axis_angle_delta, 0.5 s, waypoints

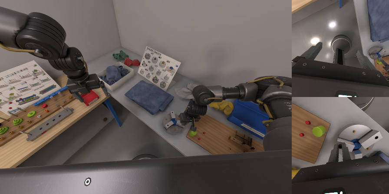R 366 -284 111, 0 0 -100, -2 100 0, 12. L 431 238 369, 0 0 -100, 22 -97 0, 110. Base. Camera 124 -4 760, 60 -3 -80, -6 -100 0

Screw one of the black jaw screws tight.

right position: 0.0 0.0 0.0; rotation: 0.02 0.00 -1.00 1.5; gripper: 2.7
left position: 0.0 0.0 0.0
base: 0.0 0.0 0.0
